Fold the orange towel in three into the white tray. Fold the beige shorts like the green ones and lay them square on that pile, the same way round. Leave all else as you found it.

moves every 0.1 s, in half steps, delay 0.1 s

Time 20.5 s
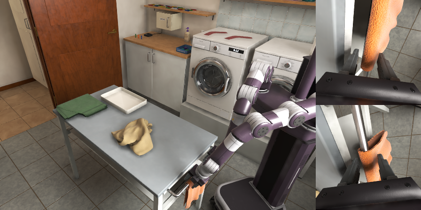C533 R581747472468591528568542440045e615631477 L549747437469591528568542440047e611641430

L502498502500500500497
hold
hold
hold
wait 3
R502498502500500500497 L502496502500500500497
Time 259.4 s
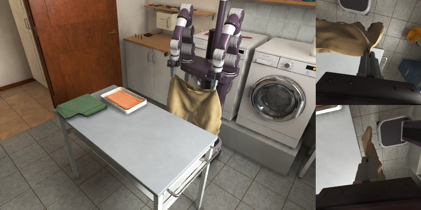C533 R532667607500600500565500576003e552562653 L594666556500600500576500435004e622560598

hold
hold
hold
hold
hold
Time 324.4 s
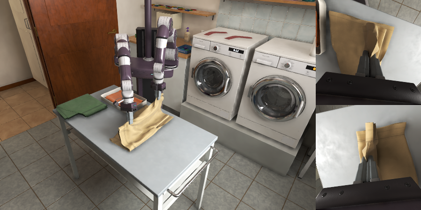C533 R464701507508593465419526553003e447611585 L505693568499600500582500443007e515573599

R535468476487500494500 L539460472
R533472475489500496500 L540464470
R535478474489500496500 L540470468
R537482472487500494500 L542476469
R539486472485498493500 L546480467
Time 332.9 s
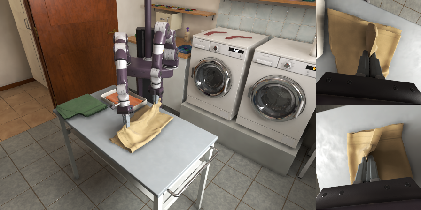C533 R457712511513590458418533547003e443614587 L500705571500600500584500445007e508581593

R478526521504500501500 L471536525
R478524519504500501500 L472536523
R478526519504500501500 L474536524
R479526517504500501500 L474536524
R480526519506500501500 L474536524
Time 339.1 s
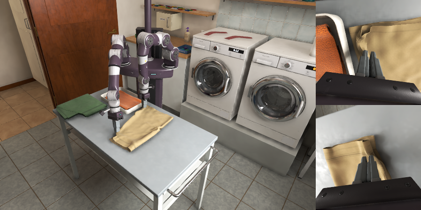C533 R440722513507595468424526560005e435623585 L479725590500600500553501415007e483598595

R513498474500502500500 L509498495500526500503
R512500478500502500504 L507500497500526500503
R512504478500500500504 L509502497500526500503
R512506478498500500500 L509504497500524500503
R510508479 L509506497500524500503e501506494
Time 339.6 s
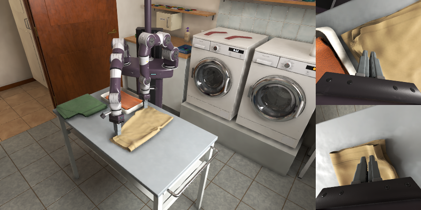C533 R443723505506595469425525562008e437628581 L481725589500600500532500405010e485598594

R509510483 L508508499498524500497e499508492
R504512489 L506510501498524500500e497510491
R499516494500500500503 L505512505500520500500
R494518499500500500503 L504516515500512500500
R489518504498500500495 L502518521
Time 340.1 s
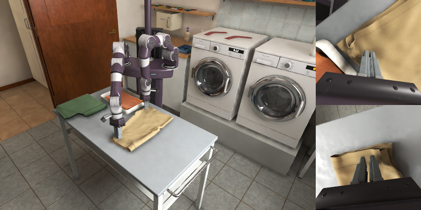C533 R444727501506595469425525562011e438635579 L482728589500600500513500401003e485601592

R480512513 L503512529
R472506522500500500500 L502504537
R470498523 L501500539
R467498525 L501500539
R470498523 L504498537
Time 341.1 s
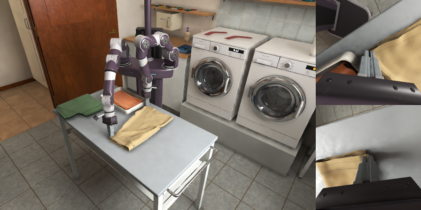C533 R430729510506594468425526561003e430631582 L484731606500600500512500401003e478604600

R500500502500500500505
hold
hold
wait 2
R501464506 L500468498
R500430512502502500506 L501436492500500500506
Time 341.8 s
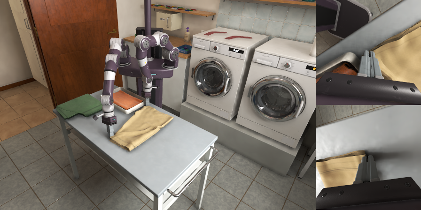C533 R430730511507594468426526561003e429631583 L484731606500600500512500401003e477604600

R501414518504506501500 L503424484500502500500
R503424527506512499510 L507432481500504500510
R508430538511520498500 L513436470500506498500
R511434551515528496509 L517438460500506498510
R516436562515530496500 L522440455500506500500
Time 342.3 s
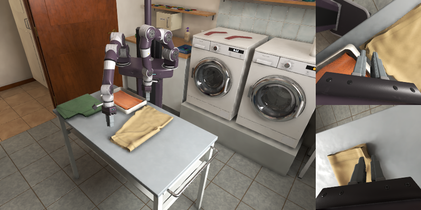C533 R430712516505596471431524568017e430614587 L485714601500600500509500400017e487587603

R520440571515528496510 L527444452500506500509
R523446575515528496500 L527448450500508500500
R523452577517530497508 L525450448500508500508
R522458571515530496500 L521456451500506498500
R519464568515530496507 L516460452500506498507
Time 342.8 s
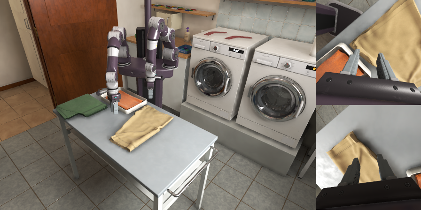C533 R435697534502598481453517586044e434596598 L491700588499600500503500400044e502575604

R519466566513532498500 L512464453498508500500
R519468566512532500506 L508466453498508500506
R519470564510532500500e510472538 L506468454498508498500
R519474564511532498507e508476538 L504470456500506498507
R520478562511532498500e506478538 L502472456500506500500
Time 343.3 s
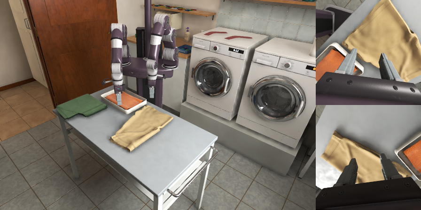C533 R441689550500600491479509597057e437587608 L494691576500600500496500400057e508571605

R520480562511532498506 L500474453498506500507
R520484562510532500500 L498480455498506500500
R520488560510530500500 L495482459500506500500
R513494541508518499500 L496490475500504500500
hold
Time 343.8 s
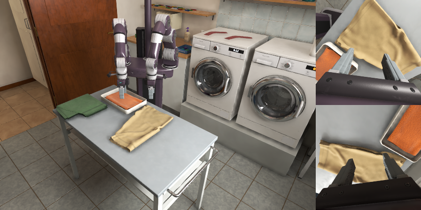C533 R446685565499600498507502600070e439581617 L493685564500600500491500400071e510571602

R501498504
hold
hold
B501506494
B503516483
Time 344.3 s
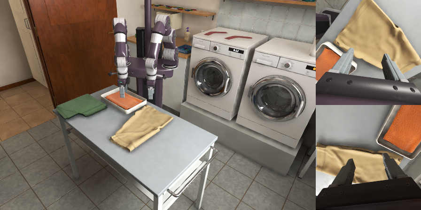C533 R446685567500600500510500600070e439581618 L493684562500600500490500400071e510572602

B506528470
B508539459
B510548449
B513556440
B515561434
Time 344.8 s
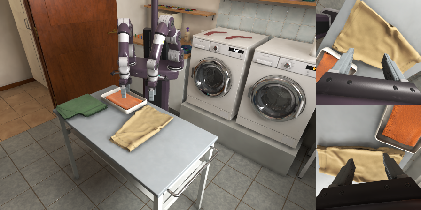C533 R450685567500600500521500598070e449581618 L496684557500600500479500402071e518572593

B516566430
B516567429
B516566430
B515562433
B513557438
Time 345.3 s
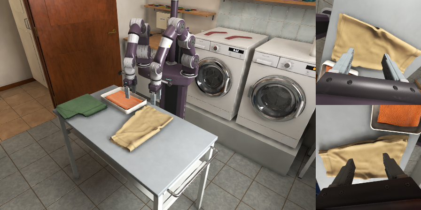C533 R459684564500600500545500589070e471581614 L501684543500600500455500411071e531572573

B512552444
B509543455
B507531467
B504520479
B502508491
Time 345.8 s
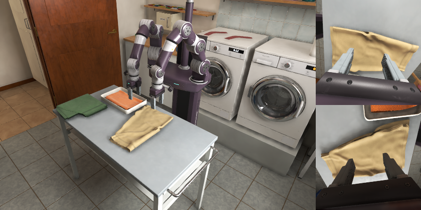C533 R466684560500600501560500580070e485581608 L503685532500600500440500420071e537572557

hold
hold
hold
hold
R507526495 L498528500
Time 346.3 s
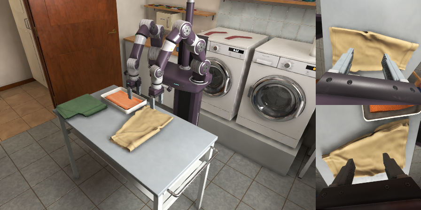C533 R465685561500600500562500579070e486581607 L502684532500600500438500421071e537572556

R509554495500502500500 L491554505500502500500
R507570495 L489570506
R505568495 L489568506
R507568497 L493568505500502502500
R507566497498502502500 L495568505
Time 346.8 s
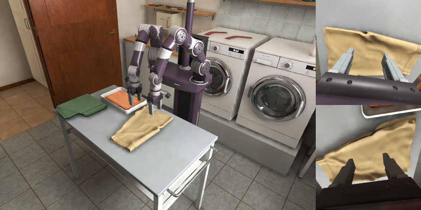C533 R466697559500600501562499578070e484588600 L500697532501600500438501422071e529580552

R507568497 L495568503500502502500
R505568497 L497568504
R502568500 L498566502
R502570502498502500500 L500568502
R502568502 L500568502
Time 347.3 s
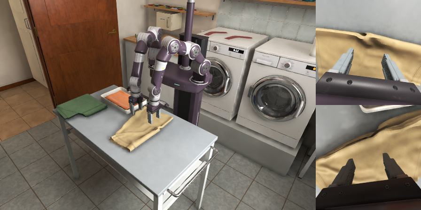C533 R467715558500600501563499578070e482599592 L498716533500600501437501423071e520593547

R502564500 L502564502
R502540502 L502540502
R502514502
hold
R502498502
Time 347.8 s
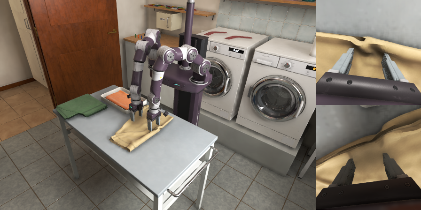C533 R467728558500600500564500577070e480609588 L498729533500600501437501423071e516604544

hold
hold
hold
R500500500 L500498500
hold
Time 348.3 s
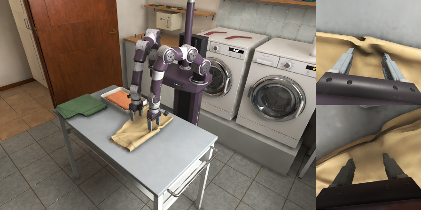C533 R467728558500600500564500577070e480609588 L498728533500600500437500423071e516604544

hold
hold
R500504502 L502506502
R500510502 L502514502
R502514500 L500518502
R502514500 L500516500
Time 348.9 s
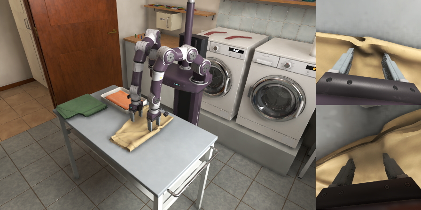C533 R467730558500600500564500577070e479610587 L498730533500600500437500423071e515605544

R502512500 L502512500
R502510502 L504510503
R502508502 L502510502
R502508502 L502508502500502500500
L502506502
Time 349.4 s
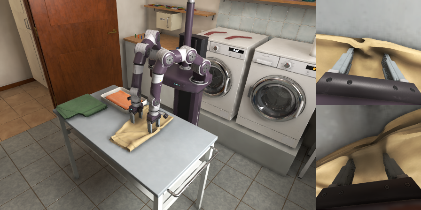C533 R467733558500600500564500577070e479613586 L498733533500600500437500423071e514609543

hold
hold
R502506502500500500495 L502506502500500500495
hold
L502506502502500500497
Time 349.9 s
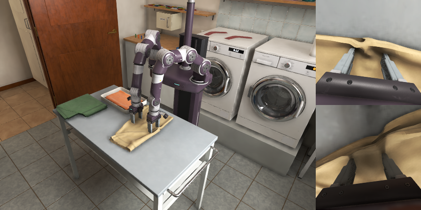C533 R467733558500600500564500577065e479613586 L498733533499600500436499423066e514609543

hold
R502506502500500500495 L502506502500500498497
hold
L504506503
hold
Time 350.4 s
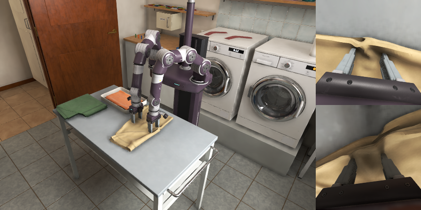C533 R467733558500600500564500577061e479613586 L498733533500600500436500423061e514609543

R500506502500500500494 L504506503502500500494
hold
hold
hold
R502506502500500500495 L504506501500500498495
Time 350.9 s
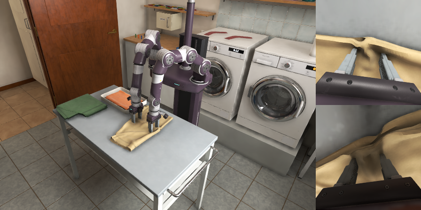C533 R467733558500600500564500577055e479613586 L498733533499600500436499423056e514609543

hold
L504506503500500500497
hold
R501506504502500500494 L504506501500500498497
hold
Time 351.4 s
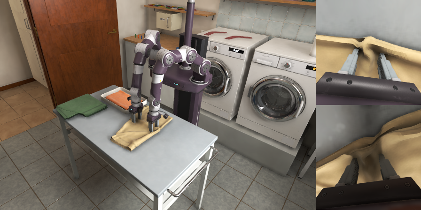C533 R467733558500600500564500577045e479613586 L498733533499600500436499423046e514609543

R500506502500500500500 L504506503500500500497
hold
R501506504500500500495 L504506501500500498497
hold
L502506500502500500497
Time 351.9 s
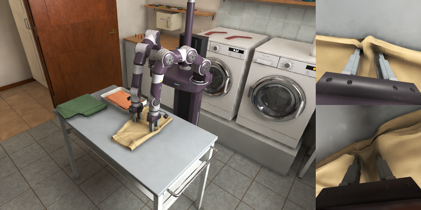C533 R467733558500600500564500577041e479613586 L498733533500600500436500423041e514609543

hold
R501506504502500500494 L504506503500500500496
hold
R499506504500500500500
hold
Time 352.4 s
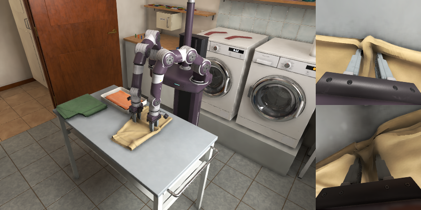C533 R467733558500600500564500577036e479613586 L498733533499600500436499423036e514609543

R501506504500500500494 L504506503500500498495
hold
hold
hold
R501508504500500500494 L504506501500500500494
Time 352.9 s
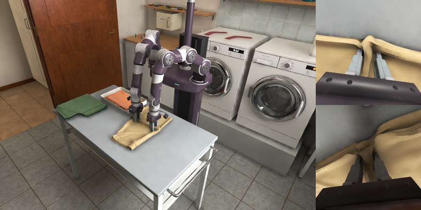C533 R467733558500600500564500577031e479613586 L498733533500600500436500423032e514609543

hold
hold
hold
R501508504502500500494 L504506501502500498494
hold
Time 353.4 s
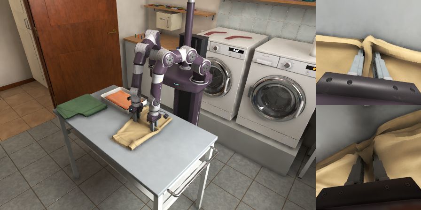C533 R467733558500600500564501577021e479613586 L498733533499600500437500423021e514609543

hold
hold
R501508504500500500494 L504506503500500500494
hold
hold
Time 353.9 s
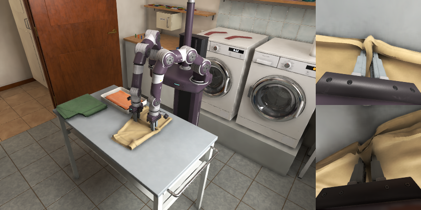C533 R467733558500600500564501577018e479613586 L498733533499600500436500423016e514609543

L504508501
R499508504500500500492 L504508501500500498494
hold
hold
hold
R500508502502500500493 L504508501500500500493
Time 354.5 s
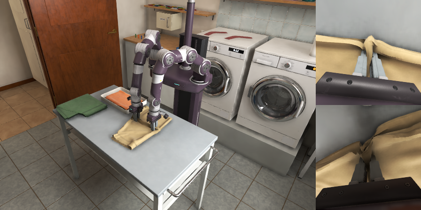C533 R467733558500600500564501577014e479613586 L498733533499600500436500423014e514609543

L504508501500500500493
R500510502500500500494 L502508500500500498494
R500508502500500500494 L502506500500500498494
R500510502500500500494 L502506500500500500495
hold
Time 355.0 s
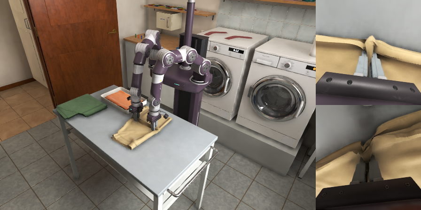C533 R467733558500600500563500577011e479613586 L498733533500600500436500423011e514609543

hold
hold
hold
R500492502 L502490500
R500476502 L502474500
R500466502500500500495 L502462500
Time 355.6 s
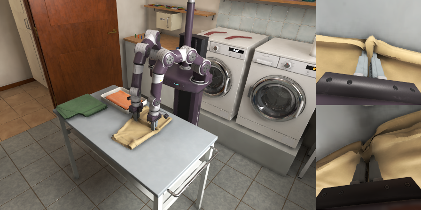C533 R467732558500600500563500577009e479612587 L498733533499600500436500423011e515608543

R501462504 L502458500
R501458504 L502456502
R502458502 L502458502
R500458500 L502460500
R500458500 L502460498
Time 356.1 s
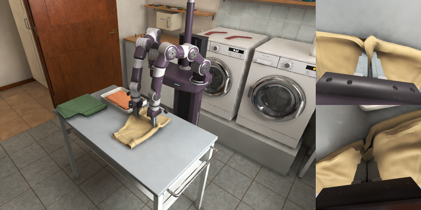C533 R467721559500600500563500577007e480602591 L498721533499600500436499423011e519597545

R500458500 L502460500
R500458502 L500458500
R500458500 L500458500
R500458500 L500458500
R500460500 L502460500
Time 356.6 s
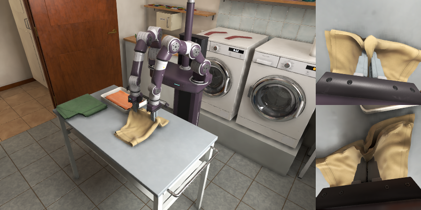C533 R467711558500600500563500577007e482596594 L498712532499600500436499423011e522590548

R500462500 L502462500
R500476500 L502476500
R500490502
R502498502 L500498500
hold
